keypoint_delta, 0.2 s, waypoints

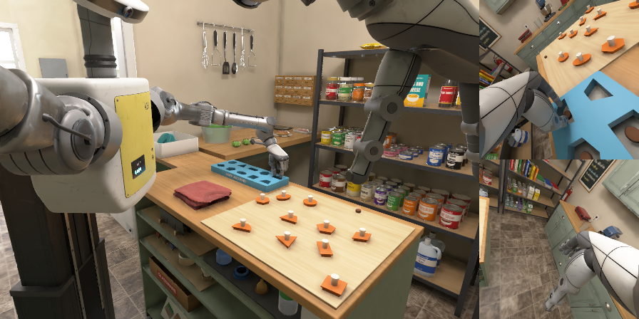R 166 79 242, 0 100 0, 100 0 -1, 104, tips 9 -10 133, 25 112 135, 7 113 135, -11 113 131. L 189 465 1309, 3 100 -3, -65 4 76, 12, tips 15 -30 134, 17 -68 136, 7 -47 76, -11 -44 67. Base. Camera 515, 0 28 96, 100 0 0

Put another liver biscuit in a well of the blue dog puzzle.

R500500500 L501481501496500502502499496t499502500i500499500m500500500r500500500 B500500500
